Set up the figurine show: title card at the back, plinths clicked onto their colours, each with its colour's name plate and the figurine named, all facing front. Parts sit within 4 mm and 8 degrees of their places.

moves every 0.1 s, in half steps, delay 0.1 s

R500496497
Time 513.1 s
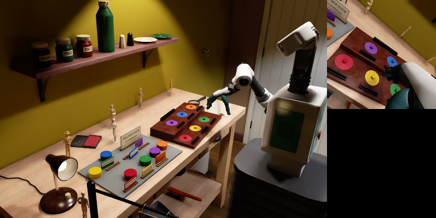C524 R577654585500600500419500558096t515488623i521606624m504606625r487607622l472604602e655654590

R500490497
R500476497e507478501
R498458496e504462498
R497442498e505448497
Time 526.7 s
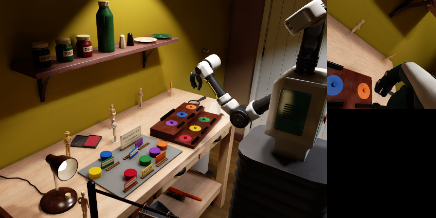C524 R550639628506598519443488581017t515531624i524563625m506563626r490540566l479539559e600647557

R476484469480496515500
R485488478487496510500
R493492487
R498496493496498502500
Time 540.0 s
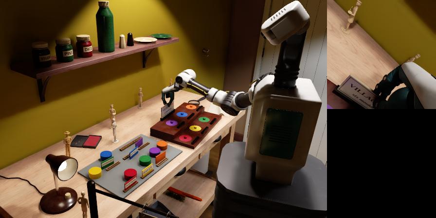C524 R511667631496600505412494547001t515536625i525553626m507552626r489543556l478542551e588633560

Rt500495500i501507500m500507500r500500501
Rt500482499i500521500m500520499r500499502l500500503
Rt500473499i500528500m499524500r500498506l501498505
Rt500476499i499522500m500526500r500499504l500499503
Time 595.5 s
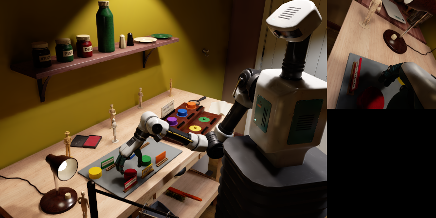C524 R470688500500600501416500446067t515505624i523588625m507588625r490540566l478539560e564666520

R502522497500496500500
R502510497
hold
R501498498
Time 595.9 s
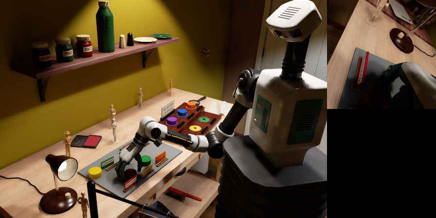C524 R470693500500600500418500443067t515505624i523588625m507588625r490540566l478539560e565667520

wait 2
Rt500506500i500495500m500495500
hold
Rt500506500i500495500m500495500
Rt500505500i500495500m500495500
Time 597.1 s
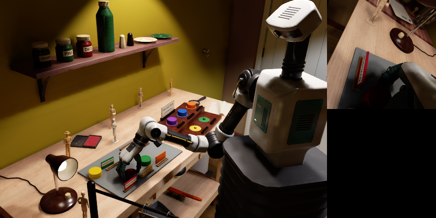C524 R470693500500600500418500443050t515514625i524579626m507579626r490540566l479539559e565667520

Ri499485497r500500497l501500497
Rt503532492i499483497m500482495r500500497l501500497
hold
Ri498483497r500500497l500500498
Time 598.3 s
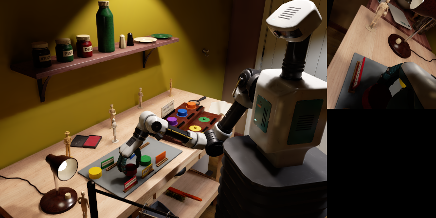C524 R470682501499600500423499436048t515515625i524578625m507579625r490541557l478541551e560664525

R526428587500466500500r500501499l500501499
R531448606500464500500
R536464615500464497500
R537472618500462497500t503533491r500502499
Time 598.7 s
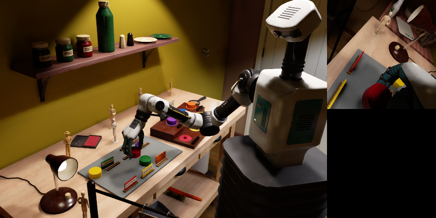C524 R475671519499600501440500420048t515515625i524578625m507579625r490542556l478542551e561650557

R538476619498462499500
R536478620498464499500
R536476620500464500500
R533476620500464500500
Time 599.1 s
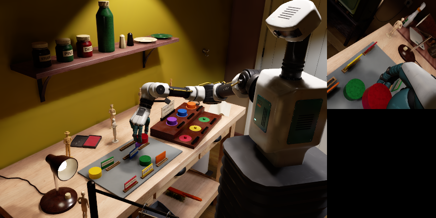C524 R482668543500600500461500408048t515515624i524578625m507579625r490543555l478542550e567622582

R534476621500464500500
R536476620498464499500
R535476617498462499500
R535478617500462500500
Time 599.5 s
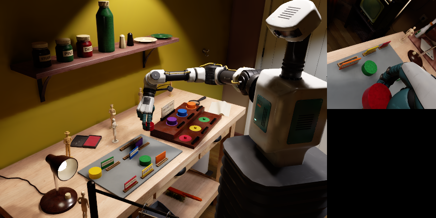C524 R488664566500600500484500401048t515515624i524578625m507579625r490543555l478542550e568605588

R535480614500464500500
R534482603501468498500
R530486582500472497500
R524490554500480497500
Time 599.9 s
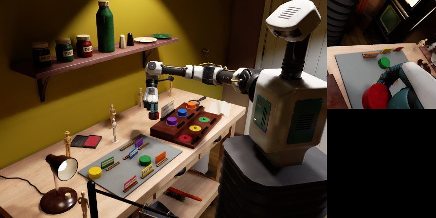C524 R494660587499600499506499400048t515515624i524578625m507579625r490543555l478542550e564608586

R516494531501486498500
R509496512
hold
hold
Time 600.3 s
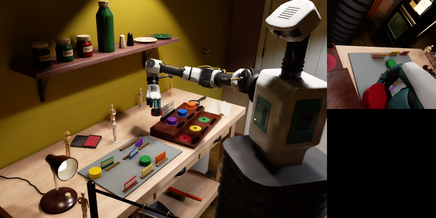C524 R495660592499600500512500401048t515515624i524578625m507579625r490543555l478542550e562610584

R504496495
hold
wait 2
B503504494
B510511483
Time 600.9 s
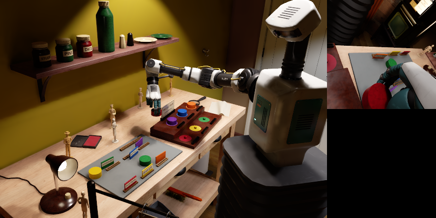C524 R496660592500600500512500401048t515515624i524578625m507579625r490543555l478542550e562610584

B518519469
B526527456
B533534445
B539539436
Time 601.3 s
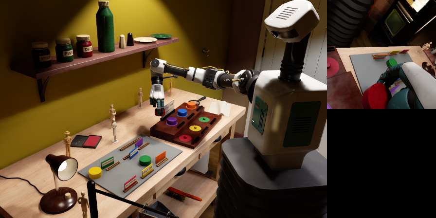C524 R503660592500600500502500400048t515515624i524578625m507579625r490543555l478542550e569610576

B543543429
B546545424
B548546422
B547545423
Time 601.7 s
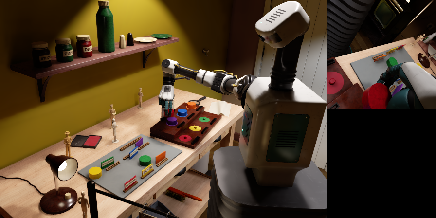C524 R516660589500600500481500402048t515515624i524578625m507579625r490543555l478542550e578610560

B545544426
B541541432
B537536440
B530530450
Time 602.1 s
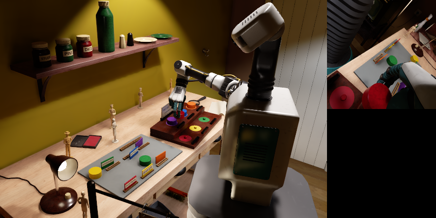C524 R529660584500600500460500408048t515515624i524578625m507579625r490543555l478542550e582611543

B523524461
B515516474
B507507488
hold
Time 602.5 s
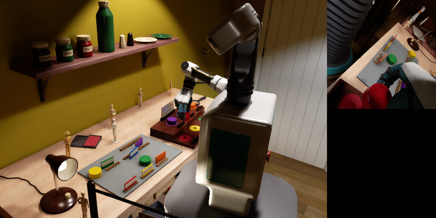C524 R534660581500600500451500413048t515515624i524578625m507579625r490543555l478542550e583611536

hold
hold
hold
hold
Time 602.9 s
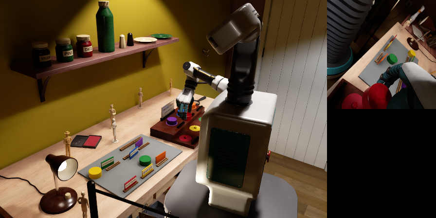C524 R535660581499600500451500413048t515515624i524578625m507579625r490543555l478542550e584610536

hold
hold
hold
R504516495
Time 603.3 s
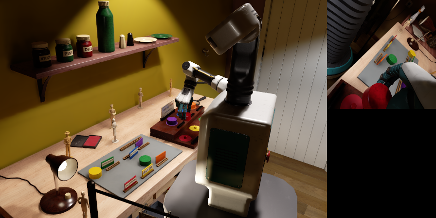C524 R534660581500600500451500413048t515515624i524578625m507579625r490543555l478542550e584610536

R503538492
R505570491
R505588491502500501500
R505592491502502501500
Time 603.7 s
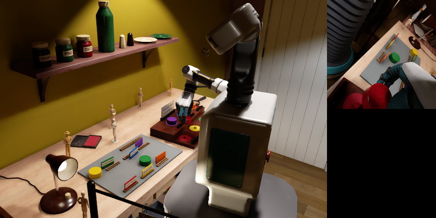C524 R535669580500600500451500413048t515515624i524578625m507579625r490543555l478542550e582616534

R505578494
R505554494
R502532494
R499512494
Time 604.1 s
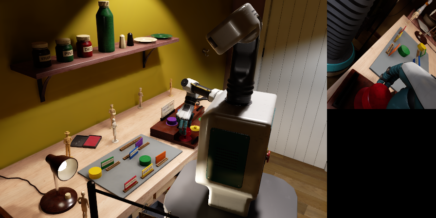C524 R536684580499600500450500413048t515515624i524578625m507579625r490543555l478542550e580623532

hold
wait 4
R501494496
hold
hold
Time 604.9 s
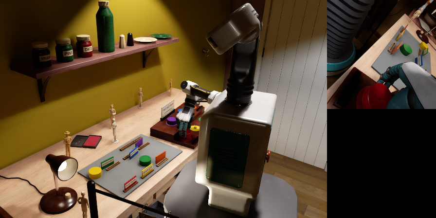C524 R536685580499600501450500413048t515515624i524578625m507579625r490543555l478542550e579623532

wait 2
R500500497
R498502496
R498506496
R499506494
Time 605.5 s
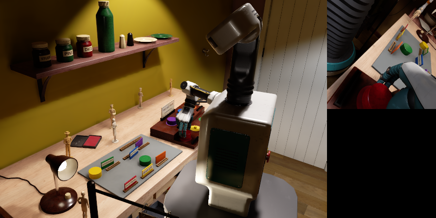C524 R535686580499600501450500413048t515515624i524578625m507579625r490543555l478542550e578624532

R501508496
R501508496
R501508496t504533491i498483497m500483496
R501506496
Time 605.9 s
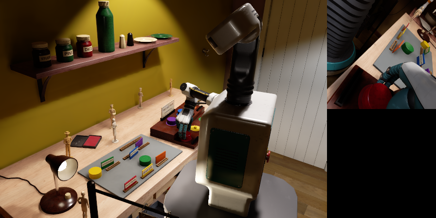C524 R535688580499600501450500413048t515515624i524578625m507579625r490543555l478542550e577625532

R501506496
R501508496
R501512496
R501516496
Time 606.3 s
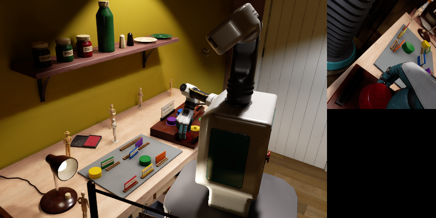C524 R535689580499600501451500413048t516516624i524578625m507579626r490543555l478542550e576626532

R501520496
R501524496t502532492m499483495
R501528496
R501532496
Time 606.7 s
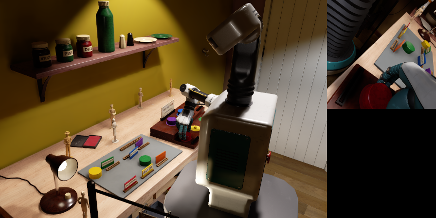C524 R536689580499600501451500413048t516515624i524578625m506578625r490543555l478542550e574626532

R501536496
R499500502500500500500
hold
hold
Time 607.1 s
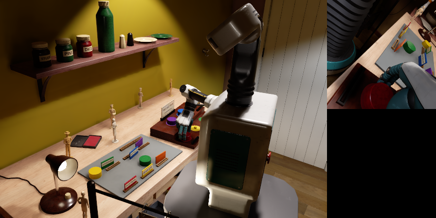C524 R536690580498600500451499413047t516516624i524578626m506579625r490543555l478542550e574627531

hold
hold
hold
R497492500
R497490500
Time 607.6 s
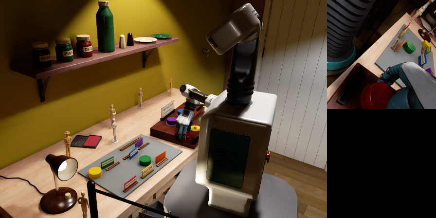C524 R536690580498600500451499413047t516516624i524578626m506579625r490543555l478542550e575626531

hold
hold
R499496494500500500500
hold
hold
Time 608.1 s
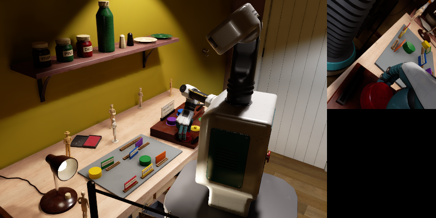C524 R536690580498600500451499413047t516516624i524578626m506579625r490543555l478542550e575626531

hold
Rt500531492
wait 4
R499496494500500500500t500516497i499491499m500491498
Rt500501500i500499500m500499500
Rt500498500i500502500m500502500
Rt500497500i500505500m500504500
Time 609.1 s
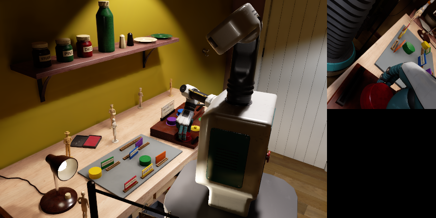C524 R535690580498600499451498413051t516513625i524579626m506579625r490543555l478542550e575626531

R501496496t500490500i500511500m500511500r500499502l500499501
Rt499490499r500496504l501498505
Rt499494500i500505500m500504500r500499505l500498504
Rt499499500r500499503l501498506
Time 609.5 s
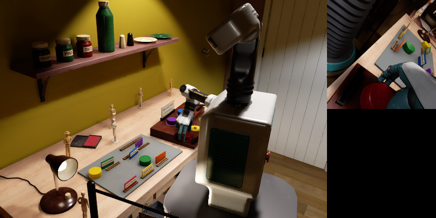C524 R535690580498600499451498413070t516504624i524589626m506589625r490541559l478540554e575626531

Rt499502500i500499499r500501505
Ri500499500l501500504
Rt500501500l500500502
Rr500500502
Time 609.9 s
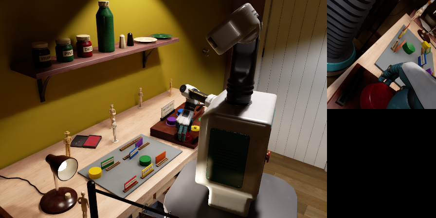C524 R535690580498600499451499413067t515506624i524588626m506588625r490541564l479539559e575626531

R500488497503500500500l500500501
R498472499r500499501
R489456494503502500500r500499501
R472446481501504498500
R448450459501506498500
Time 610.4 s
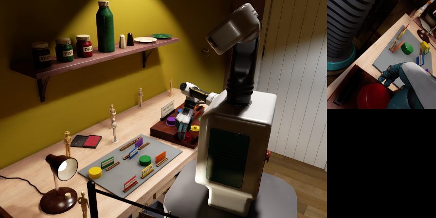C524 R534685580498600501451500413067t515506624i524588626m506588625r490540566l478539560e579623532

R426464439500508500500
R413480429500510500500
R406490426499510502500
R404494427500510500500
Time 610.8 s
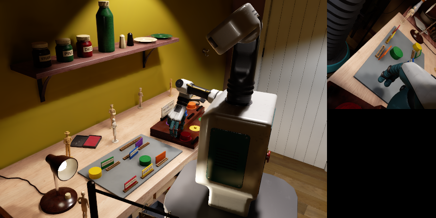C524 R520680569499600501446501416067t515506624i524588626m506588625r490540566l478539560e582624531

R404494427500508500500
R406494429500508500500
R406494429500510500500
R406494429500510500500
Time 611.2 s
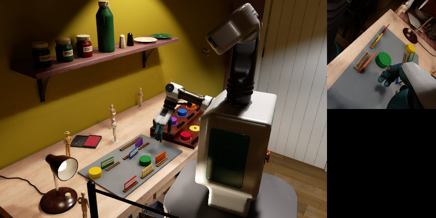C524 R502679555500600501441501419067t515506624i524588626m506588625r490540566l478539560e574634527

R407494427500510500500
R406494426500508500500
R404494427500508500500
R404494427500508500500
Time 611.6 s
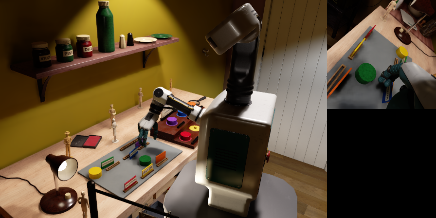C524 R484678542500600501436501423067t515506624i524588626m506588625r490540566l478539560e559646518

R406494429500510500500
R409494428502510501500
R407494427502510501500
R409494428500508500500
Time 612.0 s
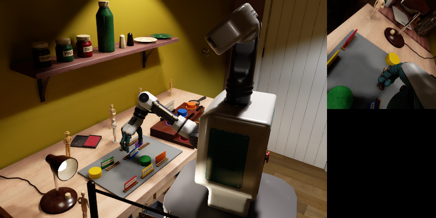C524 R466678528500600501431501427067t515506624i524588626m506588625r490540566l478539560e540653505

R407494427500508500500
R409494428500510500500
R409494428502510501500
R412494431502508501500
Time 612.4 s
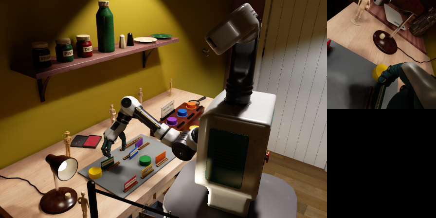C524 R448677515501600500427501432067t515506624i524588626m506588625r490540566l478539560e523653490

R420494437500508500500
R436494449500506500500
R456494463
R475496477502502501500
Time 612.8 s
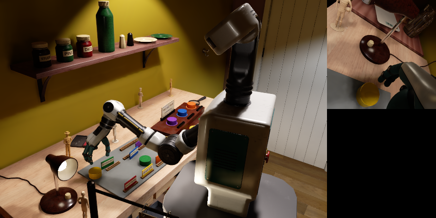C524 R433677504501600500424501435067t515506624i524588626m506588625r490540566l478539560e512649481

R490496490
R498496496
hold
hold
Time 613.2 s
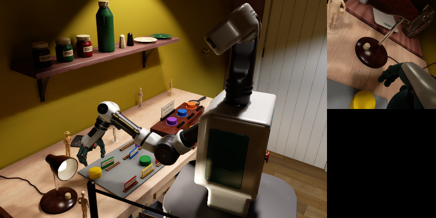C524 R431677502501600501424501436067t515506624i524588626m506588625r490540566l478539560e511649480

hold
hold
R501498498
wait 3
R502502497500506500500
R502508497500514500500
R504518495500522500500
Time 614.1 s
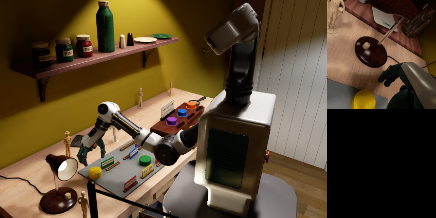C524 R431678503501600501421501439067t515506624i524588626m506588625r490540566l478539560e512650479

R502522494500528500500
R502526494500534500500
R502526494500536503500
R504526495500536503500
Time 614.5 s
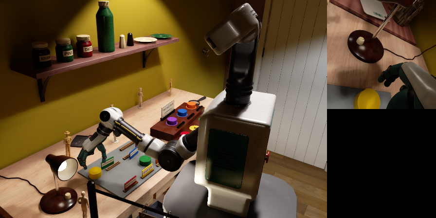C524 R431683502501600500410500456067t515506624i524588626m506588625r490540566l478539560e516654474

R504528495502534501500
R501530496500528500500
R500532497500518500500
R501530498500510500500
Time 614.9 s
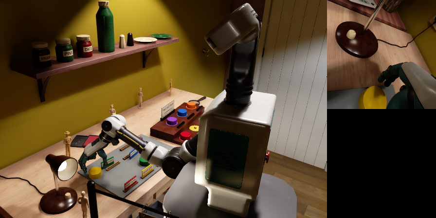C524 R431689502500600500403500474067t515506624i524588626m506588625r490540566l478539560e519657470

R501522498
R502510497
hold
hold
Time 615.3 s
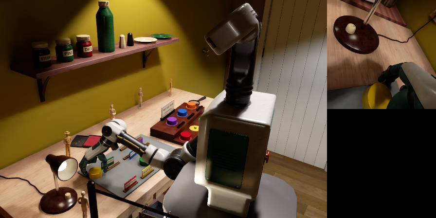C524 R431693502500600500403500476067t515506624i524588626m506588625r490540566l478539560e520658469

hold
Rt500505500i500496500m500495500
hold
Rt500505500m500495500
Rt500505500i500496500m500495500
